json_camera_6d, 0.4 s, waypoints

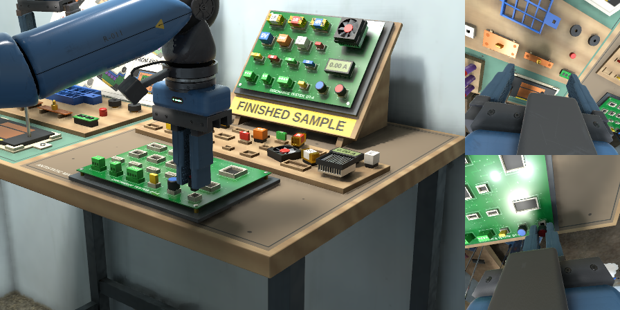R -51 27 973, 1 95 33, 77 20 -60, 16. L -333 -200 1382, 7 92 39, 90 11 -43, 94. Base. Camera 1217, -2 -94 -33
{"right": {"position": [-0.051, 0.027, 0.973], "rotation": [0.634, -0.259, 0.729, 0.773, 0.198, -0.603], "gripper": 0.016}, "left": {"position": [-0.333, -0.200, 1.382], "rotation": [0.437, -0.382, 0.814, 0.897, 0.114, -0.428], "gripper": 0.094}, "base": [0.000, 0.000, 0.000]}

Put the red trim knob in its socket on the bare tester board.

{"right": {"position": [-0.051, 0.041, 0.978], "rotation": [0.634, -0.257, 0.729, 0.773, 0.195, -0.604], "gripper": 0.000}, "left": {"position": [-0.332, -0.200, 1.382], "rotation": [0.444, -0.373, 0.815, 0.894, 0.112, -0.435], "gripper": 0.094}, "base": [0.000, 0.000, 0.000]}
